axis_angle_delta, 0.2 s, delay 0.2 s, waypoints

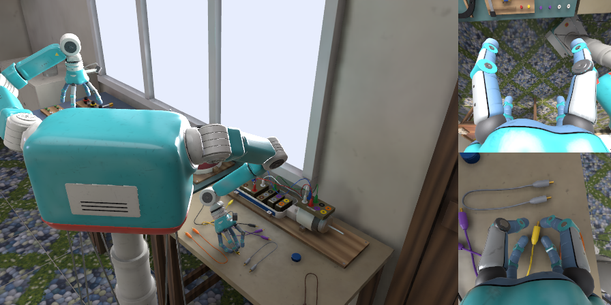R 129 -357 23, -50 -50 -71, -16 85 -49, 34, tips 0 -21 123, 21 0 123, 0 26 123, -25 0 123. L 406 260 474, 1 0 -100, 0 -100 0, 126, tips 0 73 123, 73 0 123, 0 -73 123, -73 0 123. Base. Camera -930 -368 1046, 86 4 -50, 5 -100 2

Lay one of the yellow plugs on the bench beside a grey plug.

right position: 0.3 0.1 0.4; rotation: 0.69 -0.66 0.31 0.1; gripper: 4.4; thumb: 0.0 0.0 0.0; index: 0.0 0.0 0.0; middle: 0.0 1.1 0.2; ring: -1.0 0.0 0.2
left position: 0.0 0.0 0.0; rotation: 0.08 1.00 0.06 0.4
